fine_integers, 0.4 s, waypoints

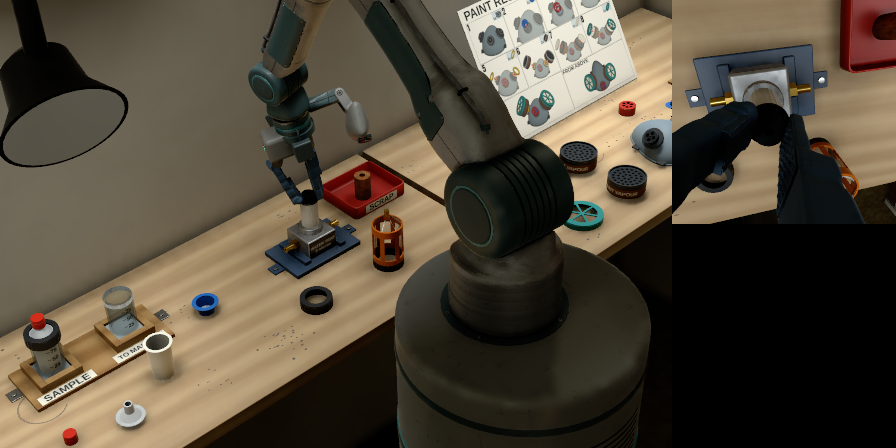R 579 -102 131, -6 -16 -98, -40 -90 18, 23. Base. Camera -734 884 1279, 63 -50 -60, -65 -76 -6
57928,-10227,13132,29033,-6091,-434,2272,0,0,0

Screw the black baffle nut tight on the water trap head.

57579,-10000,13105,27140,-12183,-997,1213,0,-3,-1
